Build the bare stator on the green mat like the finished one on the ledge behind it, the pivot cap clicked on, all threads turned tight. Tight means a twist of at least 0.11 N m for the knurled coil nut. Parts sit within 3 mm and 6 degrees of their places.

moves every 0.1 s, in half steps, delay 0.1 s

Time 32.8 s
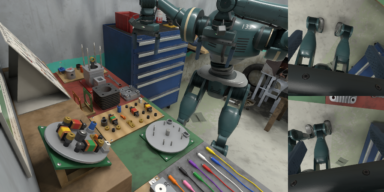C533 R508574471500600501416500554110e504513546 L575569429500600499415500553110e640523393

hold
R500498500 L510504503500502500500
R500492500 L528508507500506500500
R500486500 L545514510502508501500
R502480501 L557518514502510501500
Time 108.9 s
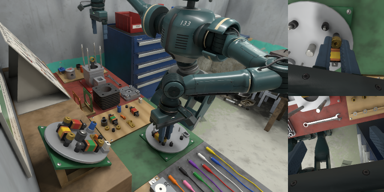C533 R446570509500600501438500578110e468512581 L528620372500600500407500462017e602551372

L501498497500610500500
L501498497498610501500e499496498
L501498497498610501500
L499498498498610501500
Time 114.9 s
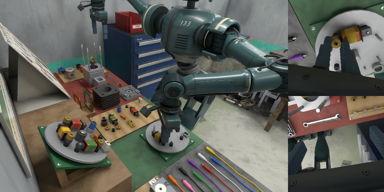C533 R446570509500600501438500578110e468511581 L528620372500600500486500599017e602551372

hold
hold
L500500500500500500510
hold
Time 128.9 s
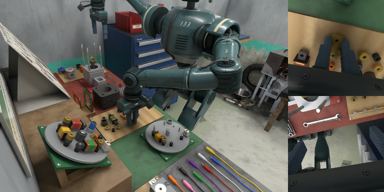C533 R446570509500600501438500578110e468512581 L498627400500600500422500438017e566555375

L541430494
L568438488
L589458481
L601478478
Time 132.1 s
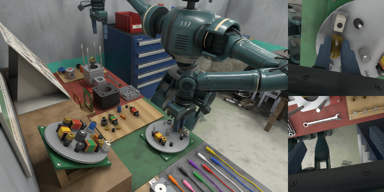C533 R446570509500600501438500578110e468512581 L544626392500600500422500437017e615553375

hold
hold
hold
L500500500500500500510
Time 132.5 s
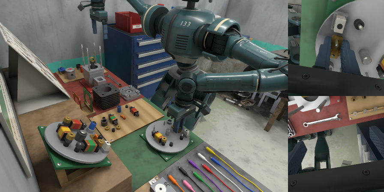C533 R446570509500600501438500578110e468512581 L544627392500600500422500437017e615553375

L500500500500500500506
hold
L500500500
L500490500
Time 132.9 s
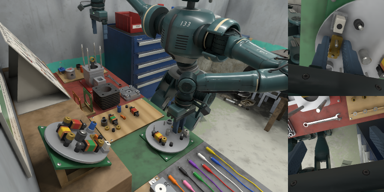C533 R446570509500600501438500578110e468512581 L544627392500600500422500437023e615553375

L500474500
L484462502500506500500
L455462505500516500500
L423472507500526500500
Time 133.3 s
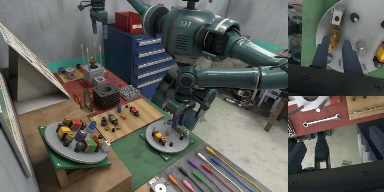C533 R446570509500600501438500578110e468512581 L540620392500600500419500442023e611552374

L403486511500534500500
L395494512500536500500
L393500513501538502500e388494500
L393500513501538502500
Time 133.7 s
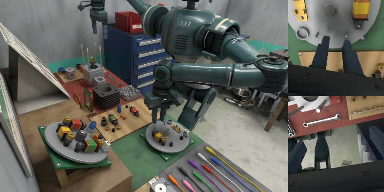C533 R446570509500600501438500578110e468512581 L518619394500600500406500465023e588551371

L392500511501536502500
L393500513500536500500
L395500512500538500500
L395502512501538502500
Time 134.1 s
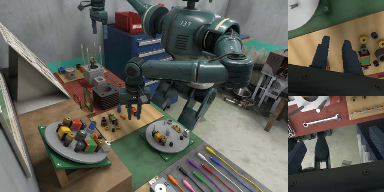C533 R446570509500600501438500578110e468512581 L494618397501600500400501493023e564551376

L394504510501536502500
L402508509499534503500
L419514507499530503500
L444522505500520500500
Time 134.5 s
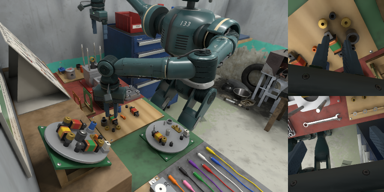C533 R446570509500600501438500578110e468512581 L473620399500600500402500519023e546554386

L470528501500510500500
L488524498499504503500
L497512497
hold
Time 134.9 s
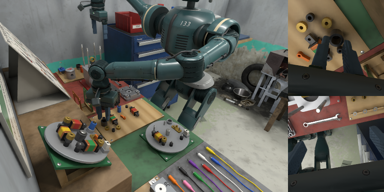C533 R446570509500600501438500578110e468512581 L468625399500600500403500524023e542557389

hold
hold
L500500500500500500509
hold
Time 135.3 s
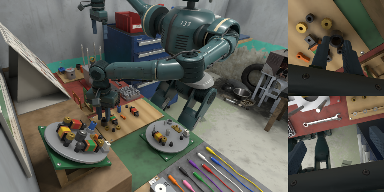C533 R446570509500600501438500578110e468512581 L469625399500600500403500524024e542557389

hold
hold
L500504500
L500508500
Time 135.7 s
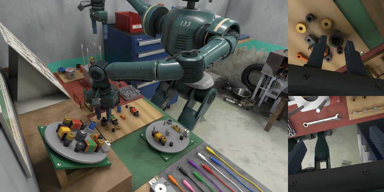C533 R446570509500600501438500578110e468512581 L468625399500600500403500524032e542557389

L500514500
L500520500
L500520500
L500514500
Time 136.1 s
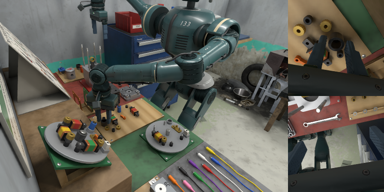C533 R446570509500600501438500578110e468512581 L469629399500600500403500524032e542559389

L500508500
hold
hold
hold
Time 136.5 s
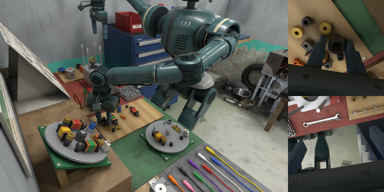C533 R446570509500600501438500578110e468512581 L469630399500600500403500524032e541559390

L500500500500500500468
hold
hold
hold
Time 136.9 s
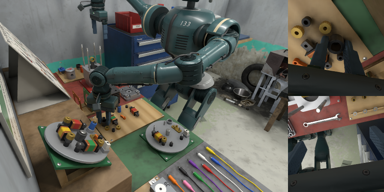C533 R446570509500600501438500578110e468512581 L469630399500600500403500524026e541559390

L500490500
L500472500
L504450500
L514430498
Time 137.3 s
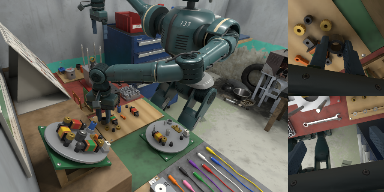C533 R446570509500600501438500578110e468512581 L469624399500600500403500524026e542556389

L537428491
L569442483
L591464479
L599482477e592480454
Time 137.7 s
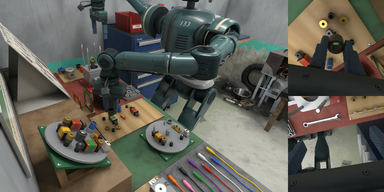C533 R446570509500600501438500578110e468512581 L482611396499600500403499524026e556549380

L602494476
L604500475499500498500
L604502475
L604502475
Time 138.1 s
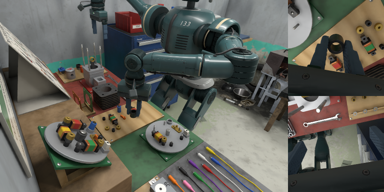C533 R446570509500600501438500578110e468512581 L502610392499600500403499524026e572548374

L602502476
L601504477
L592508478
L577514482
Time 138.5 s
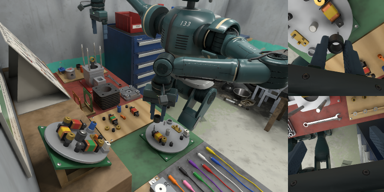C533 R446570509500600501438500578110e468512581 L526611386499600500403499524026e600549372

L551522488
L522528495
L504522499
L498510501
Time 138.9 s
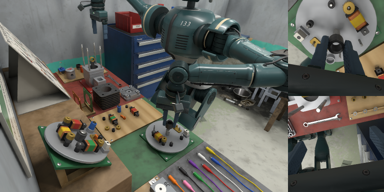C533 R446570509500600501438500578110e468512581 L533616385500600500403500524026e607551373

hold
L500500500
hold
hold
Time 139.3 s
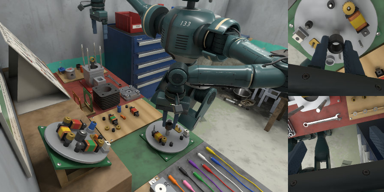C533 R446570509500600501438500578110e468512581 L533616385500600500403500524026e606551373

L499504498
L499508498
L498510501
L498508501
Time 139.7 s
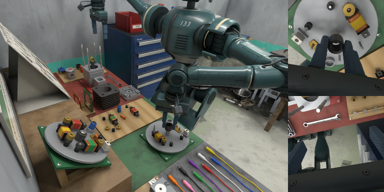C533 R446570509500600501438500578110e468512581 L533618385500600500403500524026e606551373

L500510500
L500512500
L500516500
L500520500
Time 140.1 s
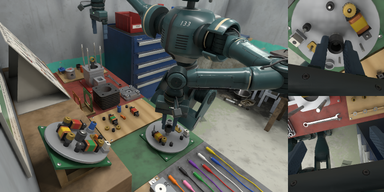C533 R446570509500600501438500578110e468512581 L533620385500600500403500524026e606552372

L500520500
L500520500e497500499
L499514498e497496499
L499506498
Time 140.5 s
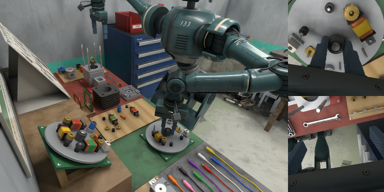C533 R446570509500600501438500578110e468512581 L533625385500600500403500524026e605553372

hold
hold
L499500498500500500510
L499500498500500500506
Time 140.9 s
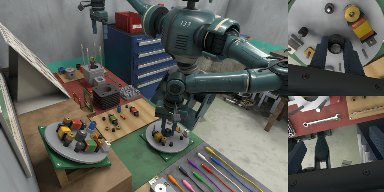C533 R446570509500600501438500578110e468512581 L533625385500600500403500524026e605553372

hold
hold
L501492502
L501476502
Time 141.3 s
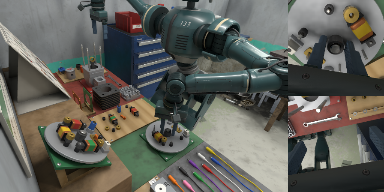C533 R446570509500600501438500578110e468512581 L533624385500600500403500524032e605553372

L485466506500492500500
L457470517500480500500
L429478527500470500500
L414488533500462500500
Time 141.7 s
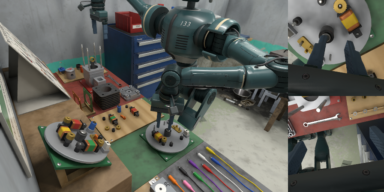C533 R446570509500600501438500578110e468512581 L524618388500600500401500511032e596551371

L407496536500458500500
L405500536500458500500
L405500536500458500500e400500514
L405500536500458500500e403498522
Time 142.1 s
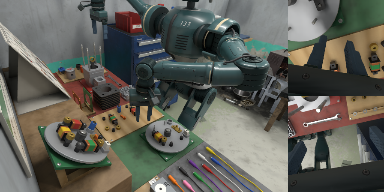C533 R446570509500600501438500578110e468512581 L506618394500600500401500483032e580551372

L407502536501458502500e406500529
L408506535501458502500
L418512531500464500500
L431518528500470500500
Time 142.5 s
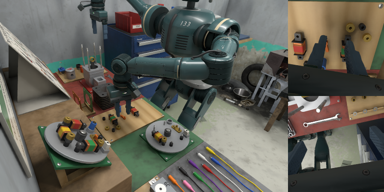C533 R446570509500600501438500578110e468512581 L484619403501600500413501450032e554552381

L454524519501478502500
L477528507
L492524501498496501500
hold
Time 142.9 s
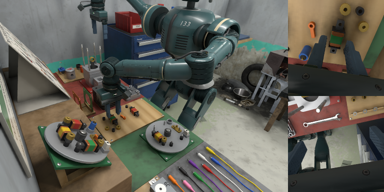C533 R446570509500600501438500578110e468512581 L477624405500600500419500441032e547556385

L500502500501500502500
hold
hold
hold
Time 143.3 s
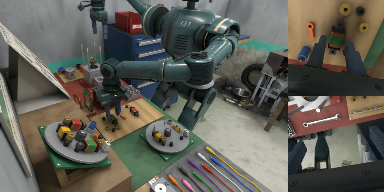C533 R446570509500600501438500578110e468512581 L477625405500600500419500441032e548556384

L500504500500502500500
L499510498
L499516498
L500516500
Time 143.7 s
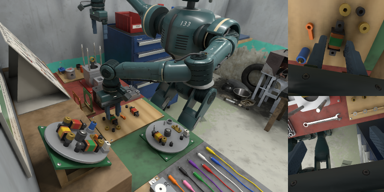C533 R446570509500600501438500578110e468512581 L477627405500600500419500442032e548557385

L500516500
L500516500
L500512500
L500508500
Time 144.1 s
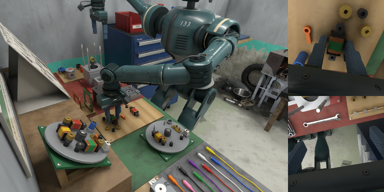C533 R446570509500600501438500578110e468512581 L477630405500600500419500442032e547558385

hold
L500502500
hold
hold
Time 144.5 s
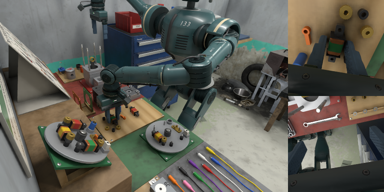C533 R446570509500600501438500578110e468512581 L477630405500600500419500442032e547559385

L500500500500500500468
hold
hold
hold
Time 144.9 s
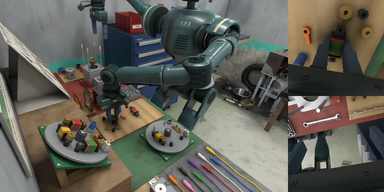C533 R446570509500600501438500578110e468512581 L477630405500600500419500442022e547559385

hold
hold
L500490500
L501472502
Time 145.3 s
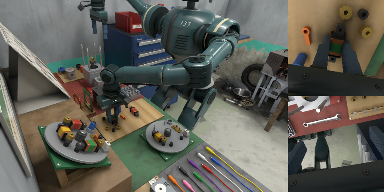C533 R446570509500600501438500578110e468512581 L477630405500600500418500442021e547558385

L507450497500494500500
L523430488500484500500
L546430479500468500500
L573448466499448498500
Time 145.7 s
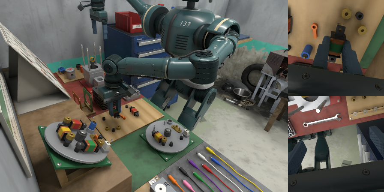C533 R446570509500600501438500578110e468512581 L480618404499600500424499435021e550554383

L589470458499434498500
L595486453502430499500
L597496452502428499500
L598500454499428498500
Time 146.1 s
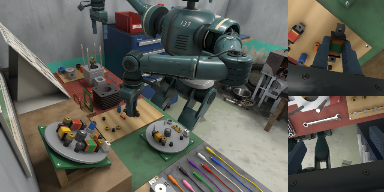C533 R446570509500600501438500578110e468512581 L500613394499600500464500407021e569550374

L598500454499428498500e601494487
L598500454500428500500e604492495
L598500454502428499500
L596502455501430497500
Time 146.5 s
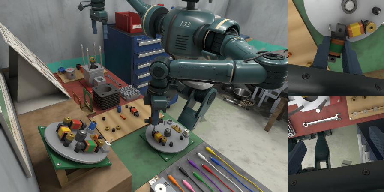C533 R446570509500600501438500578110e468513581 L524613383499600500525500403021e598549371

L587506458499436498500
L575512466500446500500
L550520475500462500500
L522528489
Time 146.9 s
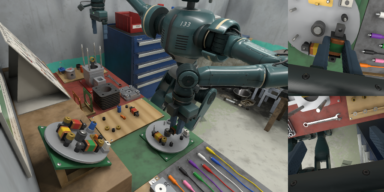C533 R446570509500600501438500578110e468513581 L540615376499600500561500421021e615551375

L504524499
L498512501
L498502501500500500500
hold
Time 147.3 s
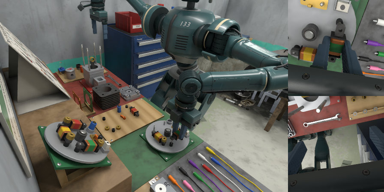C533 R446570509500600501438500578110e468513581 L541619376500600500562500422021e615552375

hold
hold
L500504500
L502508499
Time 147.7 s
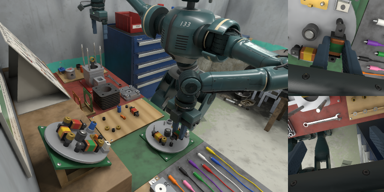C533 R446570509500600501438500578110e468513581 L540619376500600500562500422021e615552375

L502510499
L499508498
L500508500
L500510500
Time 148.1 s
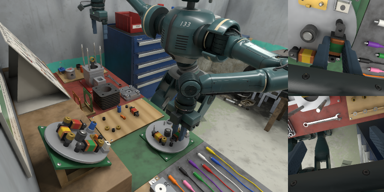C533 R446570509500600501438500578110e468513581 L541621375500600500562500422021e614552375

hold
L500502500
hold
hold
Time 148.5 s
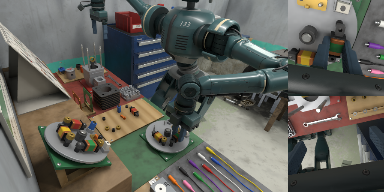C533 R446570509500600501438500578110e468513581 L541622375500600500562500422021e614553375

L500506500
L500512500
L500512500
L500506500
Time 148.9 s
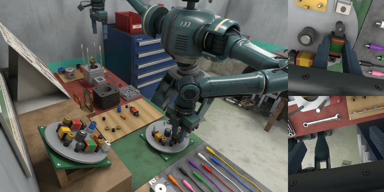C533 R446570509500600501438500578110e468513581 L541624375500600500562500422021e614553375

L500502500
hold
hold
L500500500500500500510
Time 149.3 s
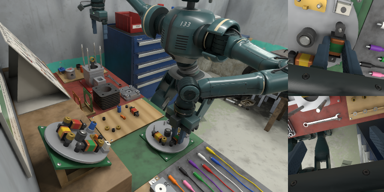C533 R446570509500600501438500578110e468513581 L541624375500600500562500422021e614553375

L500500500500500500506
hold
hold
L500492500
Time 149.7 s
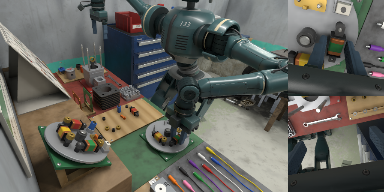C533 R446570509500600501438500578110e468513581 L541624375500600500562500422030e614553375

L500476500
L485464506500506500500
L460464518500518500500
L434472529500530500500e434488486
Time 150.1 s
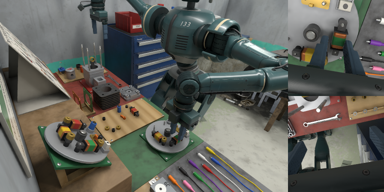C533 R446570509500600501438500578110e468513581 L537618377500600500557500418027e611552374

L417486536500538500500e410486485
L410494539500542500500
L406498540500542500500
L406500540500542500500
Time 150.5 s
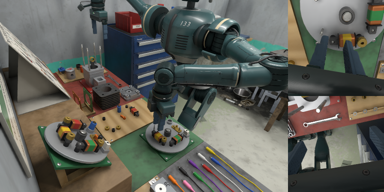C533 R446570509500600501438500578110e468512581 L517616385500600500530500405027e590550371

L409502541500542500500
L409500541500544500500
L407498542501544502500
L406500540501542502500
